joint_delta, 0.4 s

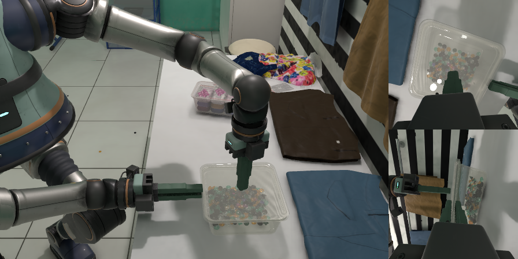R joints 52 -13 -117 64 -55 -52 -143, 421 269 68, 67 74 0, 0 1 -100, 7. L joints 55 49 -51 83 67 -98 6, 490 341 89, 0 0 -100, -33 -94 0, 0. Torso joints 47. Camera 840 -161 656, -58 58 -57, 71 71 0

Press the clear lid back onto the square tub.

R500499499498502502497497 L490497497493495514496500
